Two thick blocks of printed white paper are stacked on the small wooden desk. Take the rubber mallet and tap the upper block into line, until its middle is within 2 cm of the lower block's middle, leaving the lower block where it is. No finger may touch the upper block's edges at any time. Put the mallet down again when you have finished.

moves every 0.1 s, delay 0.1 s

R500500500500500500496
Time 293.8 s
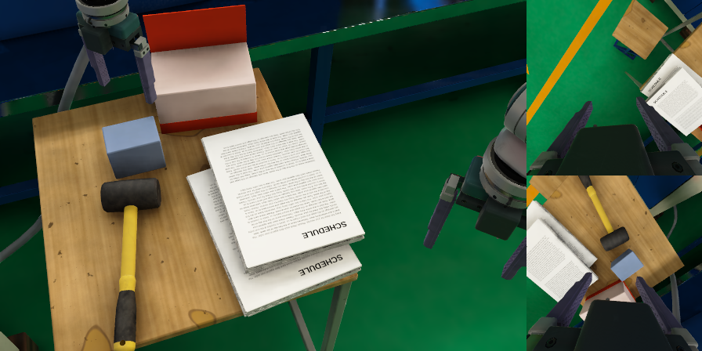C553 R448655411500600500411500546080e450590466 L561643326500600500412500547080e604581361

R500502495499498501500
R499506488497495502487
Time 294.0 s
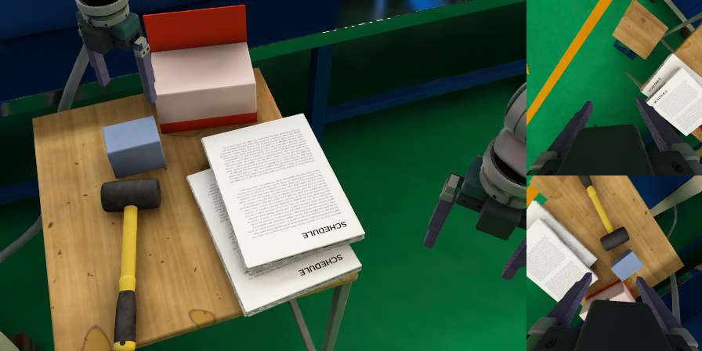C553 R448655410500600500411500546080e450590466 L561643326500600500412500547080e604581361

R498512475494489504500
R497517462491483507476
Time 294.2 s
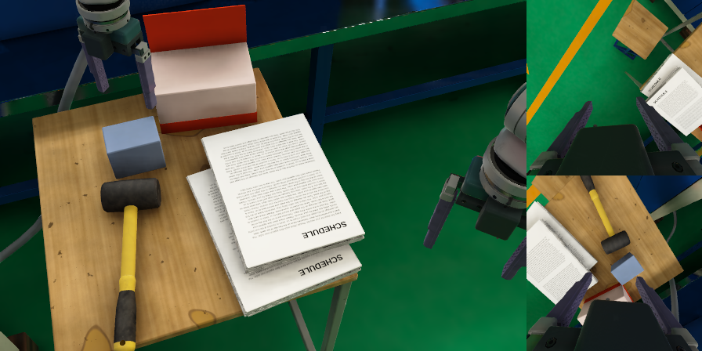C553 R448656407498600498409499542076e450591465 L561643326500600500412500547080e604581361

R498521452490478509500
R497523447489476511483
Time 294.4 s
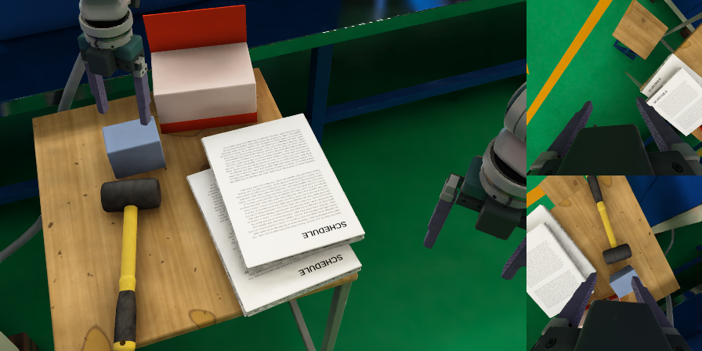C553 R447660399493599491405496530058e451593461 L561643326500600500412500547080e604581361

R497523446489477512500
R497522449490478513495
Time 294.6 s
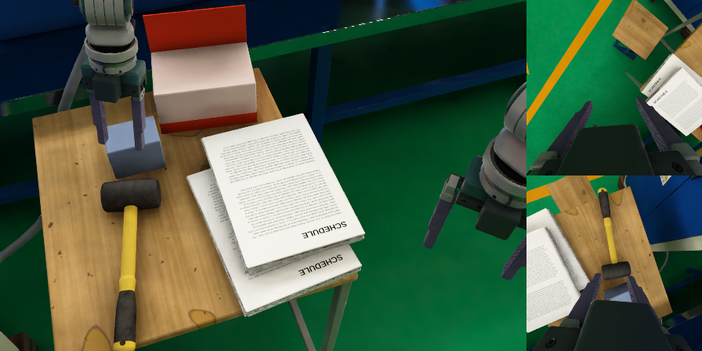C553 R446665388488598482401490514046e453595455 L561643326500600500412500547080e604581361

R498519458492481511500
R498513470494486509500
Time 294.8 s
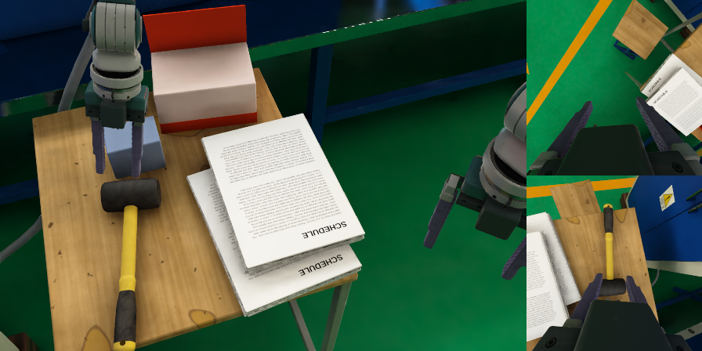C553 R445670378483595474402482500042e455597448 L561643326500600500412500547080e604581361

R499507483496492505500
hold
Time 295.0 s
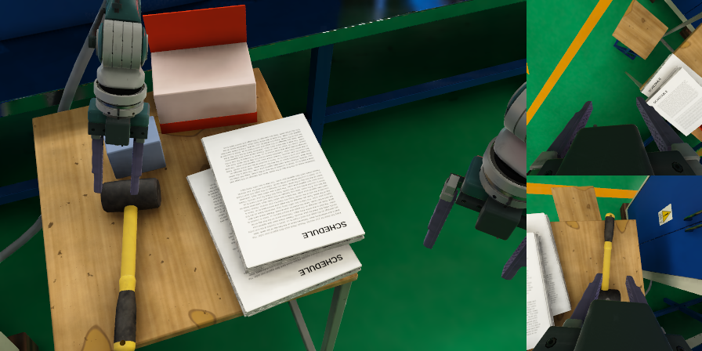C553 R445672372480593469403477492042e457598444 L561643326500600500412500547080e604581361

R500501498
R500500500
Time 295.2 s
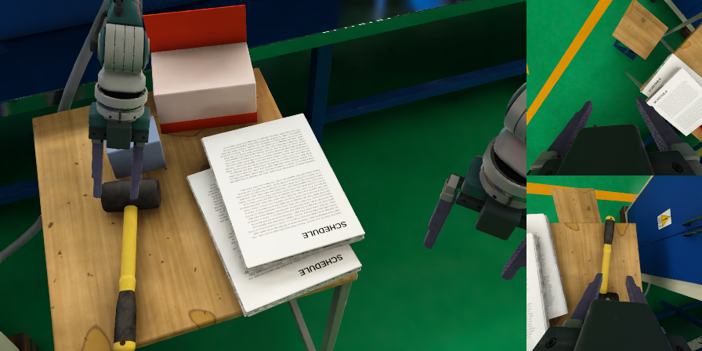C553 R445672372480593468403476491042e457598443 L561643326500600500412500547080e604581361

hold
R500501501 L500501500
R500506500e501506500 L500505500e500505500
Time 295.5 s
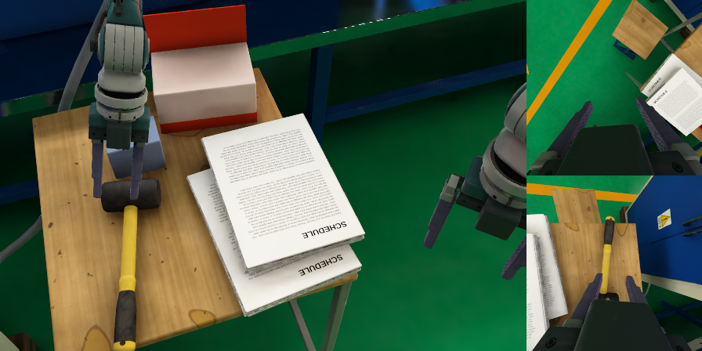C553 R445672372480593468403476491042e457598443 L561643326500600500412500547080e604581361

R500513500e500514500 L500513500e500514500
R500521500e500521500 L500521500e500521500
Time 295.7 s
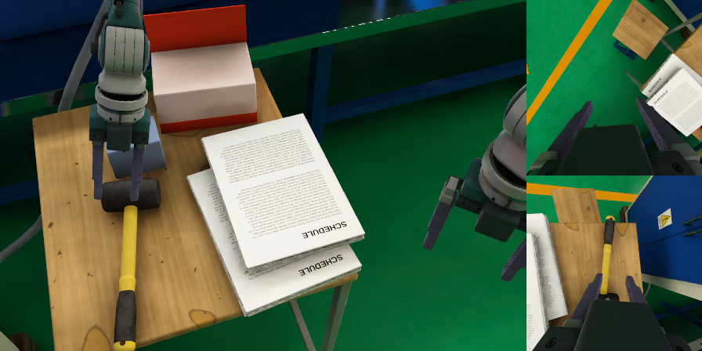C553 R445674371480593468403476491042e457599443 L561645326500600500412500547080e604582361

R500527500e501524499 L500527500e499524501
R500527500e502524499 L500527500e499524501
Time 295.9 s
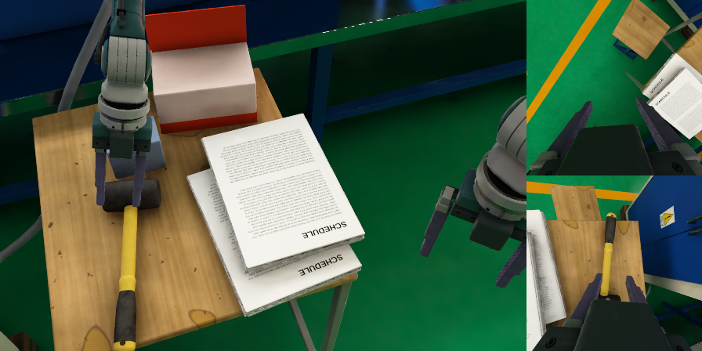C553 R445679372480593468403476491042e457603443 L561650326500600500412500547080e604586361

R500525500e501522499 L500525501e500523501
R500522500e500521500 L500522500e500522500
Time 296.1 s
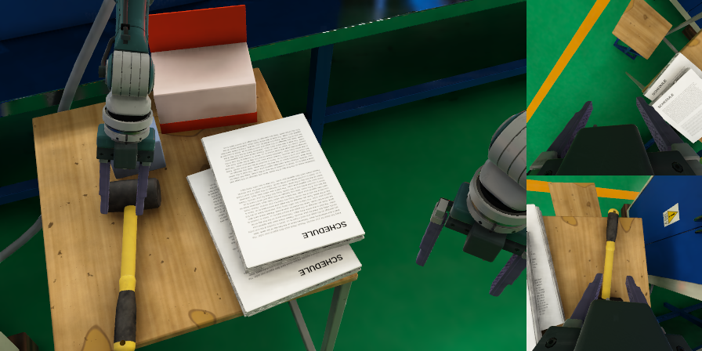C553 R445685372480593468403476491042e458608443 L561655326500600500412500547080e604591361

R500520500e499521500 L500520500e500521500
R500515500e498520502 L500515500e501519499
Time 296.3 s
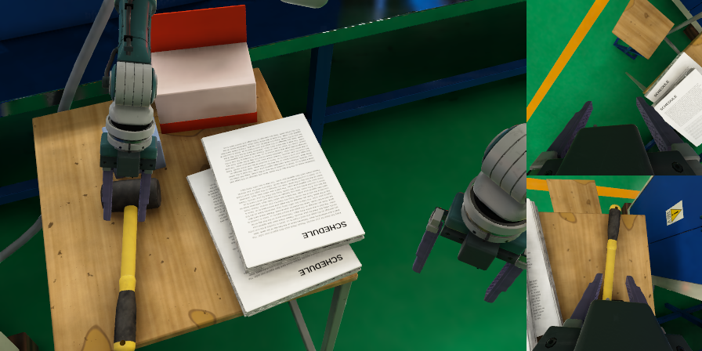C553 R445689371480593468403476491042e458613443 L561660326500600500412500547080e604596361

Re498513502 Le501512499
hold
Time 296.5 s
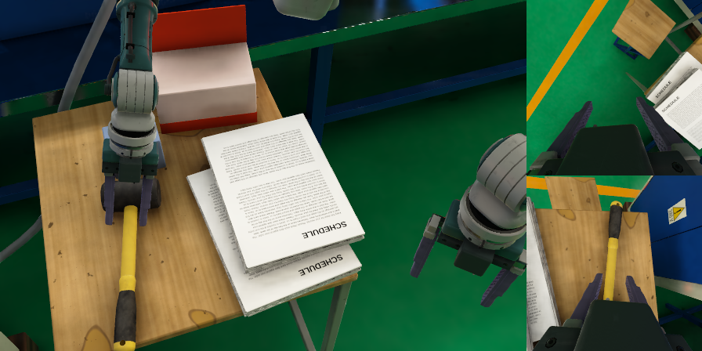C553 R445692372480593468403476491042e458617443 L561663326500600500412500547080e604600361

L500500499
R500501500
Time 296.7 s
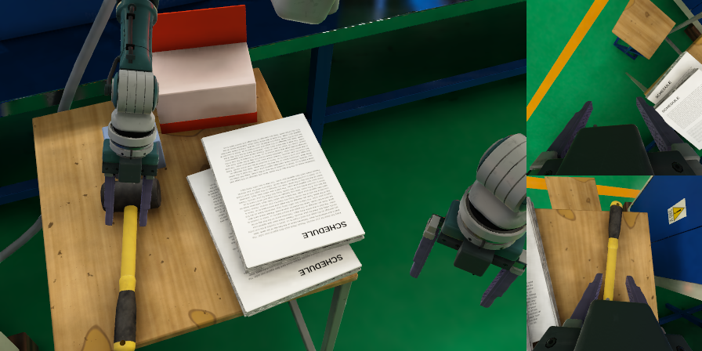C553 R445692372480593468403476491042e457618443 L561662326500600500412500547080e604601361

hold
hold
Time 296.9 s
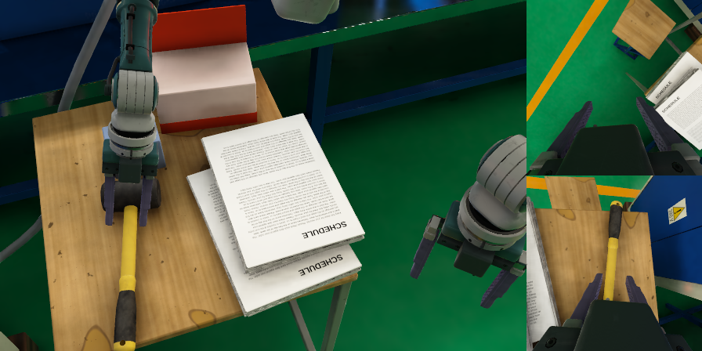C553 R445692372480593468403476491042e457618443 L561663326500600500412500547080e604601361

R500506500
R500512500
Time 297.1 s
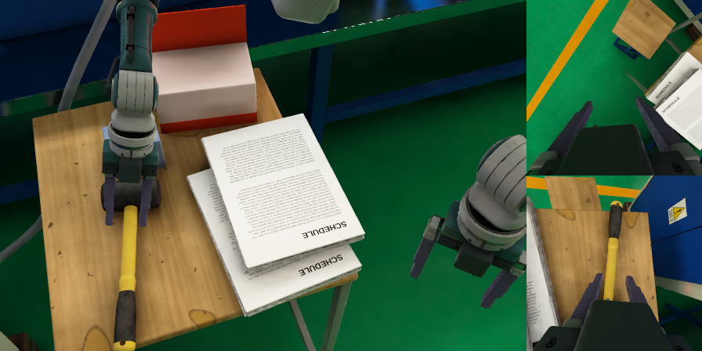C553 R445692371480593468403476491042e457618443 L561663326500600500412500547080e604601361

R499521499
R499526498
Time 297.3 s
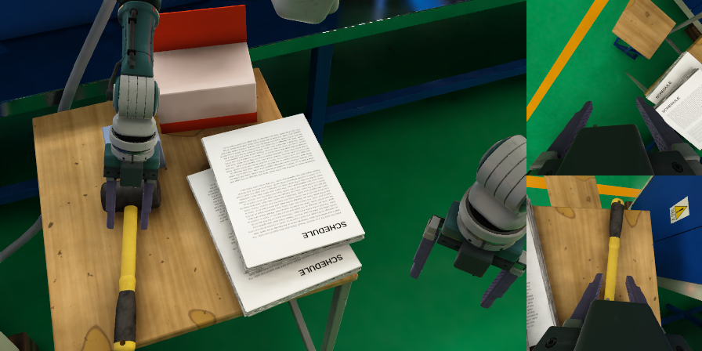C553 R445695372480593468403476491042e458618442 L561663326500600500412500547080e604601361

R498525497
R498522497
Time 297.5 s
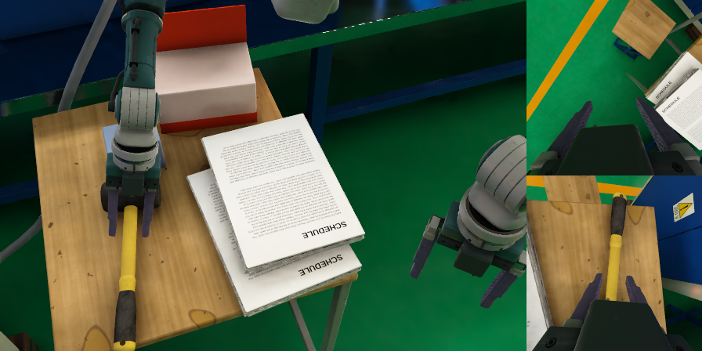C553 R445701371480593468403476491042e460619440 L561663326500600500412500547080e604601361

R497518496
R498516495500500501490
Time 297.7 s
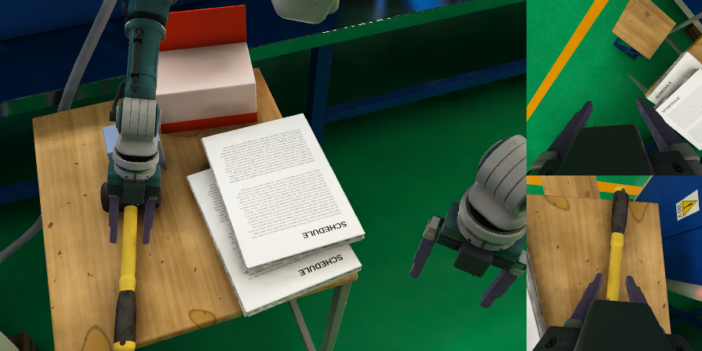C553 R444705370480593468403476491042e462620437 L561663326500600500412500547080e604601361

R498511495
R498508497500500500500
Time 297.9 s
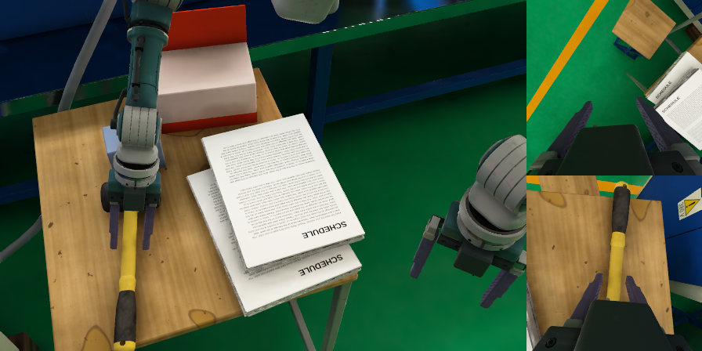C553 R443708369479593468403476491041e463619433 L561663326500600500412500547080e604601361

R498504499
hold
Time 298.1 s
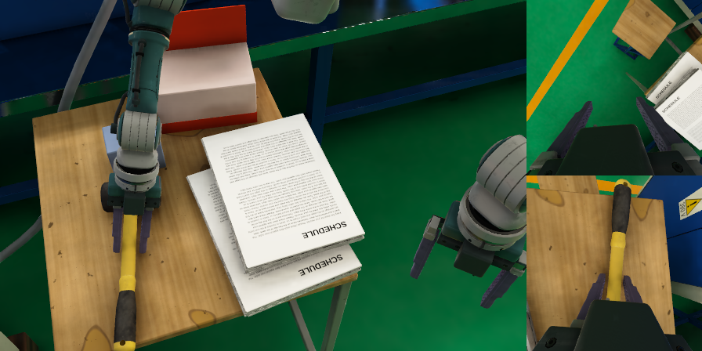C553 R443710369480593468403476491032e464619430 L561663326500600500412500547080e604601361

hold
R500500500500500500468
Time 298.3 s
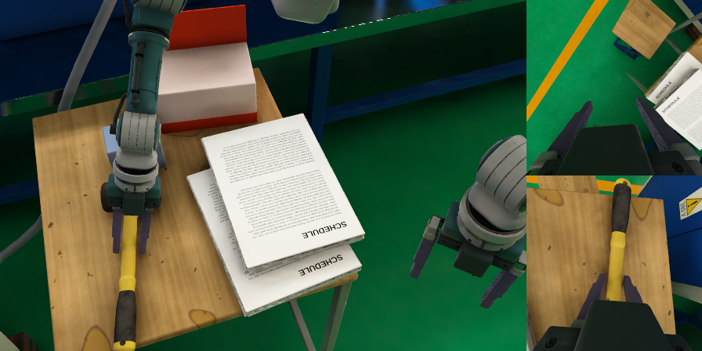C553 R443710369480593468403476491032e464619430 L561663326500600500412500547080e604601361

hold
hold
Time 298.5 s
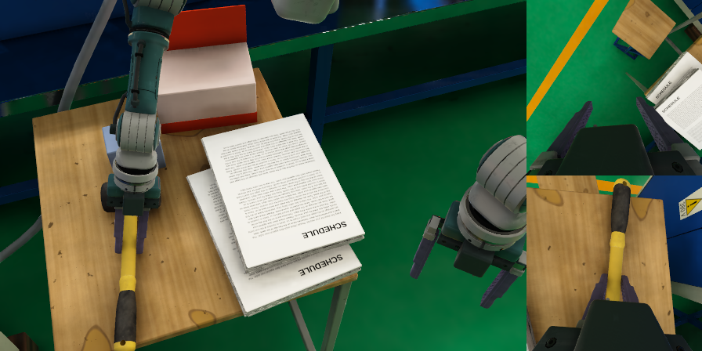C553 R443710369480592468403476491023e464619430 L561663326500600500412500547080e604601361

hold
R501499500
R501491499
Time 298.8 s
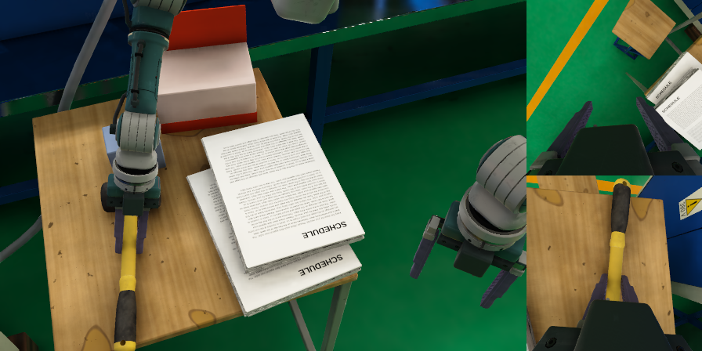C553 R443710369480592468403476491023e464619430 L561663326500600500412500547080e604601361

R501480498
R500465497
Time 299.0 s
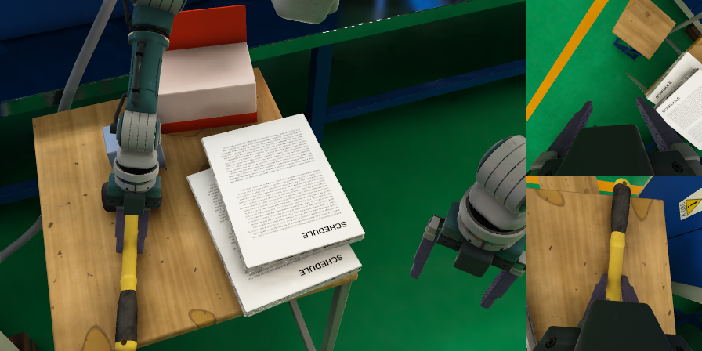C553 R443709369480592468403476491023e464619431 L561663326500600500412500547080e604601361

R501455497
R501459497
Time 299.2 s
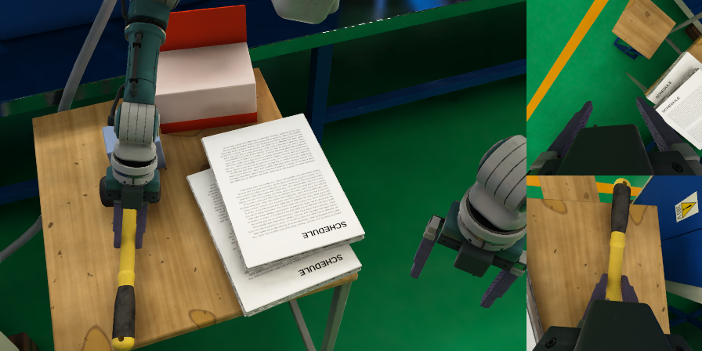C553 R443702368480592468403476491023e461619435 L561663326500600500412500547080e604601361

R500470497
R500484499
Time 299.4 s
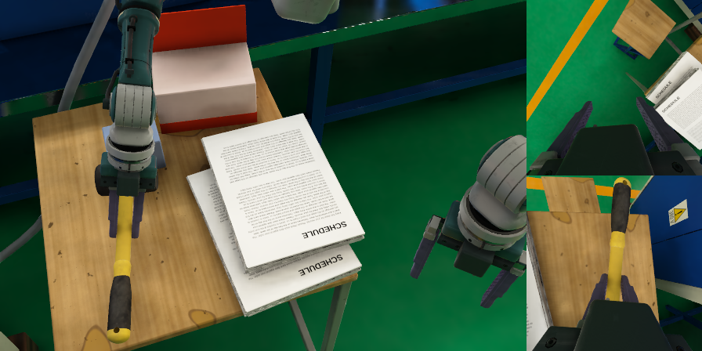C553 R444693368480592468403476491023e458618439 L561663326500600500412500547080e604601361

hold
hold
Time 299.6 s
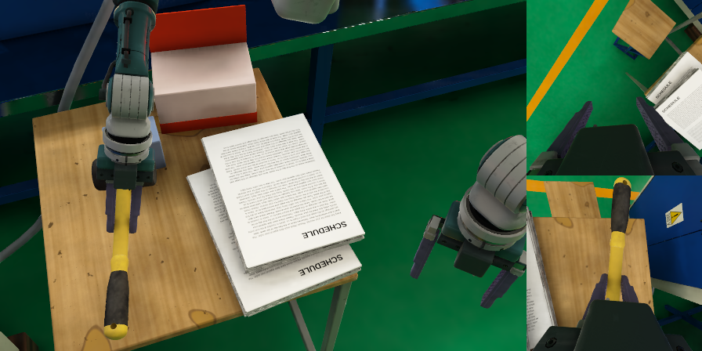C553 R444690367480592467403476491023e457618440 L561663326500600500412500547080e604601361

hold
hold
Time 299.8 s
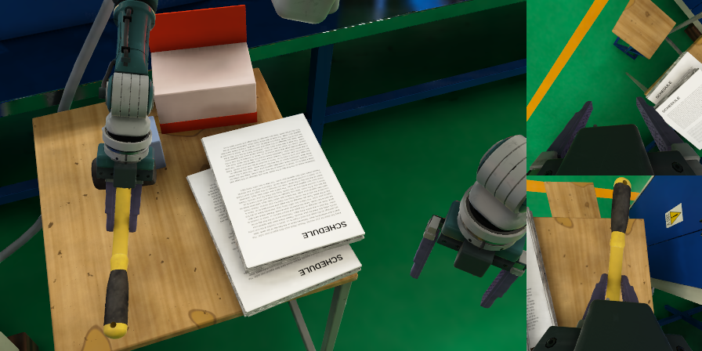C553 R444690367480592467403476491023e457618440 L561663326500600500412500547080e604601361

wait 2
R499499499502500500500
hold
R500499499
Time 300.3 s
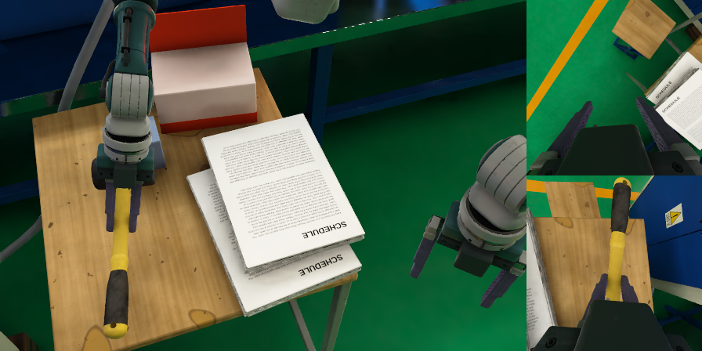C553 R444690367480593468403476491023e457618439 L561663326500600500412500547080e604601361

hold
hold
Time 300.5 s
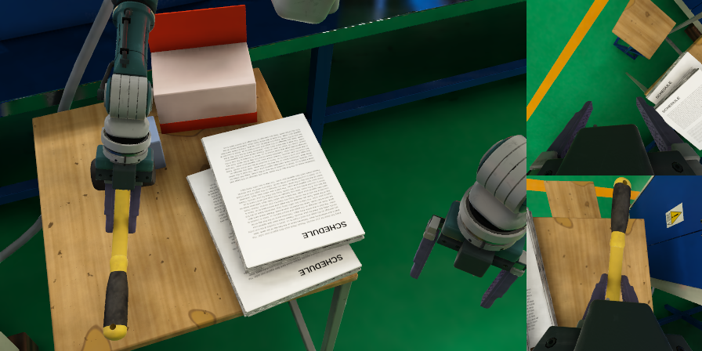C553 R444690367480593468403476491023e457618439 L561663326500600500412500547080e604601361

hold
R506498501500501501500
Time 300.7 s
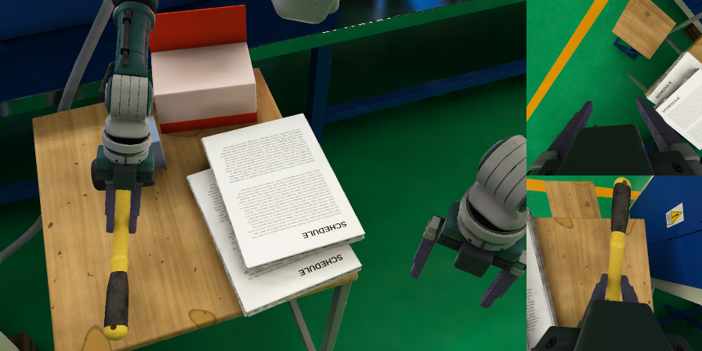C553 R444690367480593468403476491023e457618439 L561663326500600500412500547080e604601361

R515497501499502500500
R530497502498504500500
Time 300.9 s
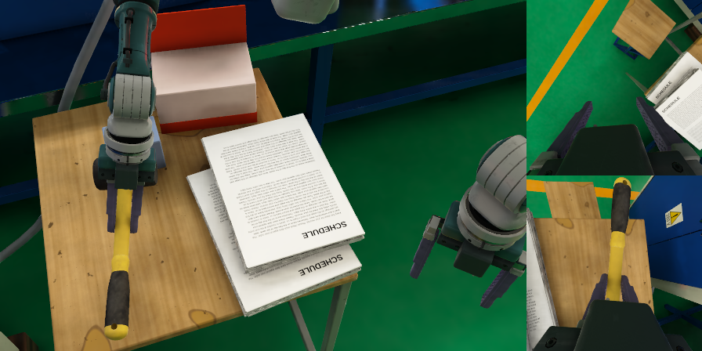C553 R445690367479592468403475492023e458618439 L561663326500600500412500547080e604601361

R540496503497506500500
R548496504497507500500
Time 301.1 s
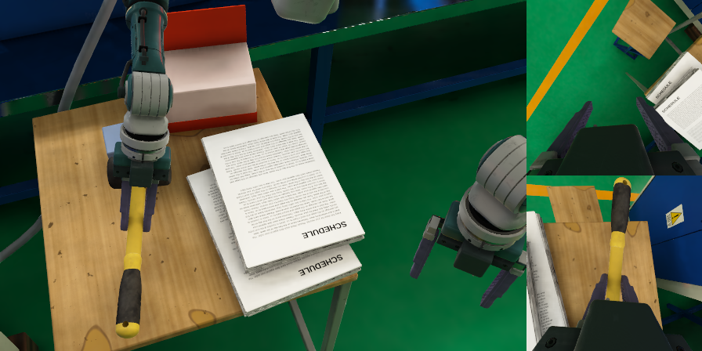C553 R452689367478592466403476496023e460619441 L561663326500600500412500547080e604601361

R550496504497507500500
R550495504496507500500
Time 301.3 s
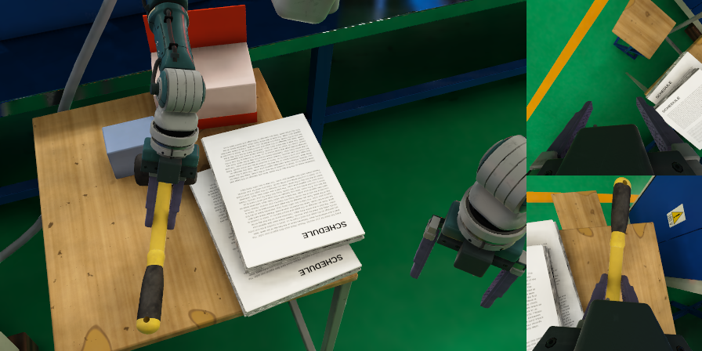C553 R462688368476591465403475502023e465622442 L561663326500600500412500547080e604601361

R551495505496507500500
R550496505496507500500
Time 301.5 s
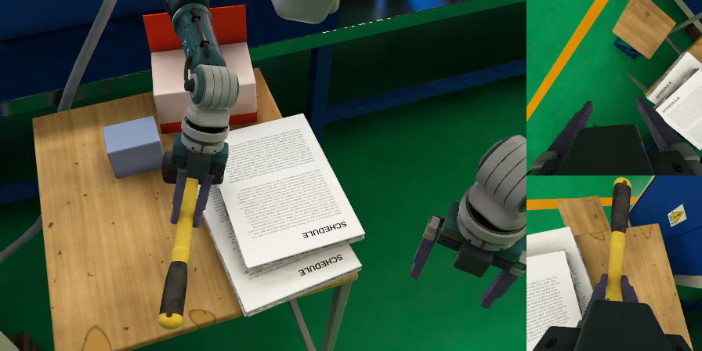C553 R473687369474589463403475508023e472624443 L561663326500600500412500547080e604601361

R551495505497507500500
R549495507497507500500
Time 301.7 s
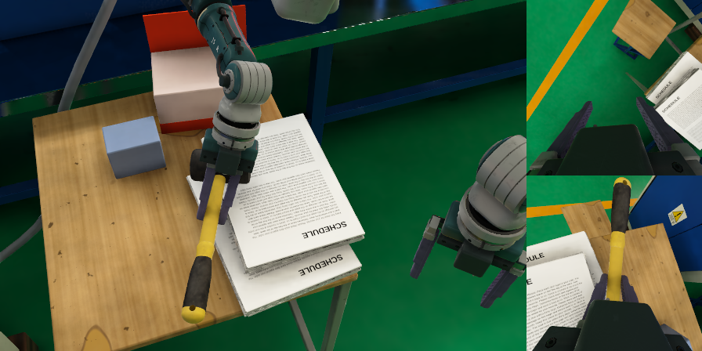C553 R483687369472588461404476514023e479626444 L561663326500600500412500547080e604601361

R547495510497506500500
R540496520496506501500
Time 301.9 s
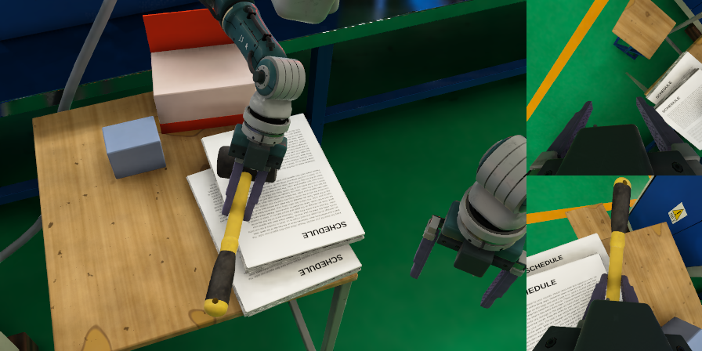C553 R493686371470587460405476519023e487626444 L561663326500600500412500547080e604601361

R531496531497507501500e518498521
R523496544497507501500
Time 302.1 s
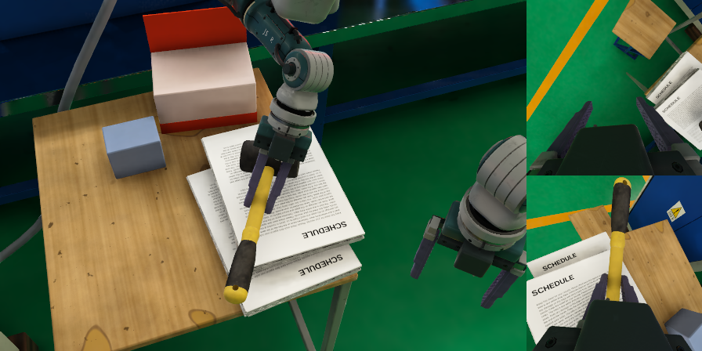C553 R501685375467585459406476524023e493626446 L561663326500600500412500547080e604601361

R516496551497507501500
R512496557497507501500
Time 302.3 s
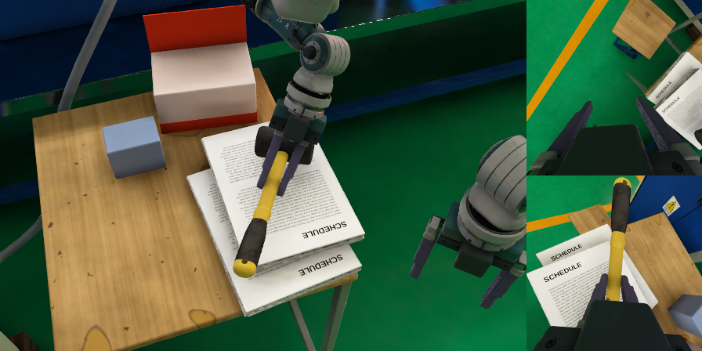C553 R505684384465584458408476530023e496625452 L561663326500600500412500547080e604601361

R512495557497507501500
R512495558497507501500
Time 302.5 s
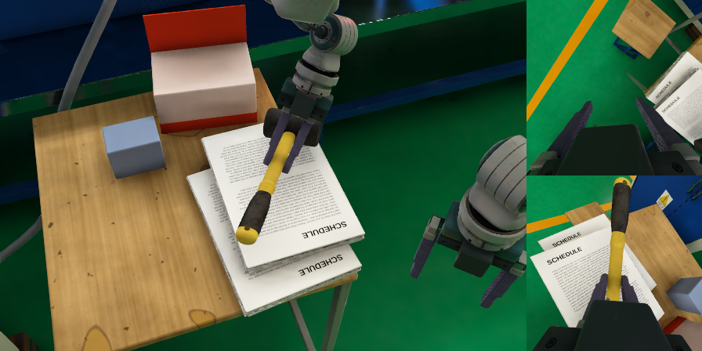C553 R508683396462582458410476535023e497624461 L561663326500600500412500547080e604601361

R513496557497507502500e502486531
R512496555497507502500
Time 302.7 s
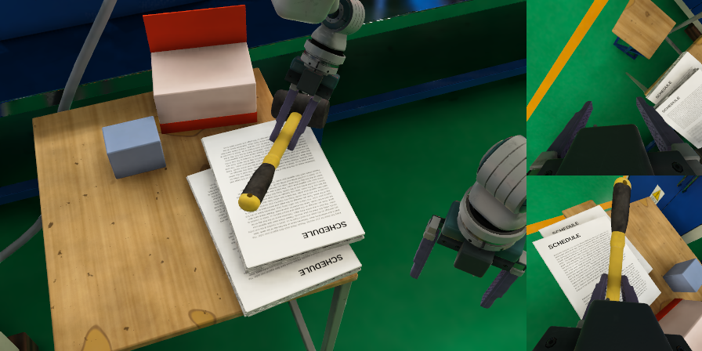C553 R511683408459580457412477541023e497621470 L561663326500600500412500547080e604601361

R511497551498506502500
R509497541499505501500
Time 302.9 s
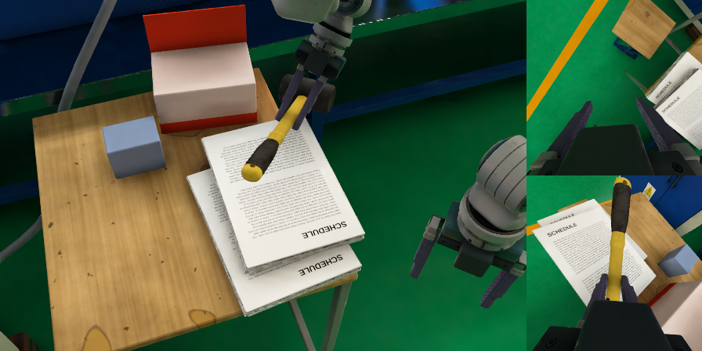C553 R514682419456578457414477546023e498618475 L561663326500600500412500547080e604601361

R506498527499503500500
R503499513500502500500
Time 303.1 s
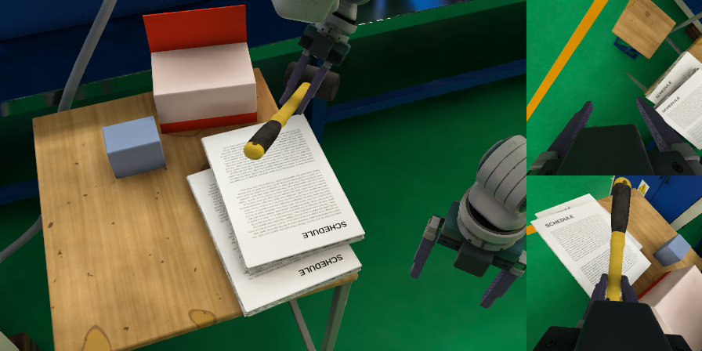C553 R515681427454577457416477549023e499615479 L561663326500600500412500547080e604601361

hold
hold
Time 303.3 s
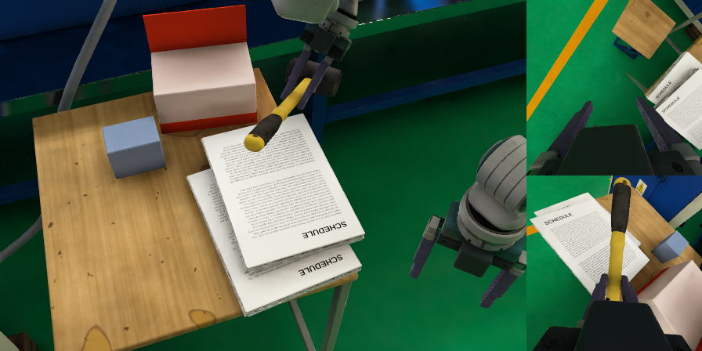C553 R516681429453577457416477550023e499614480 L561663326500600500412500547080e604601361

hold
hold
hold
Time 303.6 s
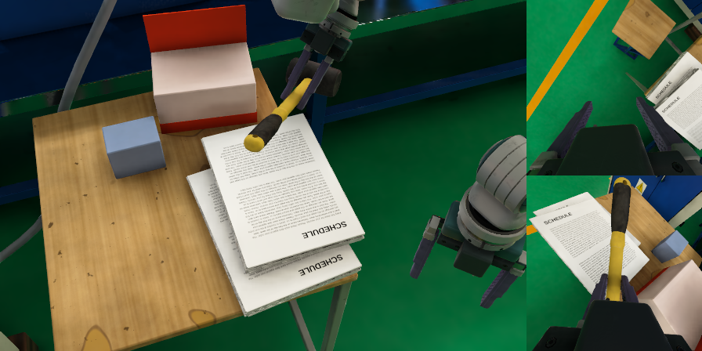C553 R516681428453577457416477550023e500614480 L561663326500600500412500547080e604601361

R501499501
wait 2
R500512501
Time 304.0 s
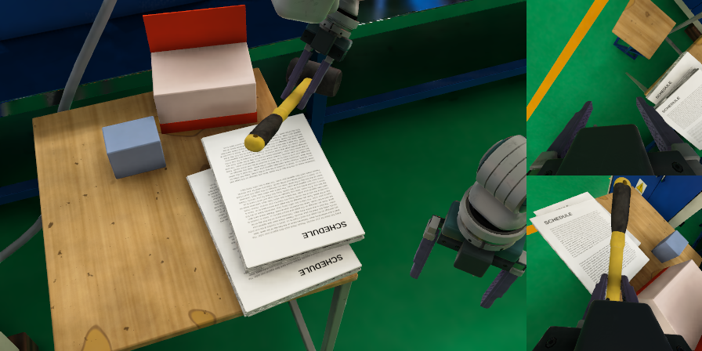C553 R516681429453577457416477550023e500614480 L561663326500600500412500547080e604601361

R500524501
R501530500
